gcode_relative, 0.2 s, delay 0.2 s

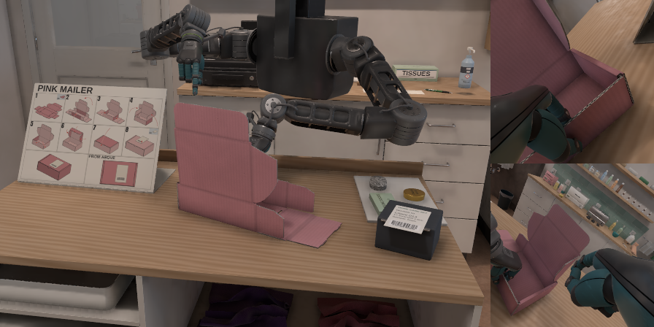R 531 6 271, 11 8 -99, 79 59 14, 0, tips 33 78 95, 28 110 121, 5 40 64, -10 38 58. L 536 198 35, -3 0 -100, -100 -1 3, 0, tips 16 -39 124, 21 -51 126, 4 -50 124, -13 -47 122. Base. Camera 1467 998 547, -71 -61 -34, -65 76 0

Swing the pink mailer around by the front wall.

T2 G91 G1 X-1.2 Y-15.8 Z-0.5 A-0.1 B-0.4 C6.3 S0.0
T2 M100 (thumb) -1.2 0.1 0.1
T2 M100 (middle) -0.1 -1.0 0.6
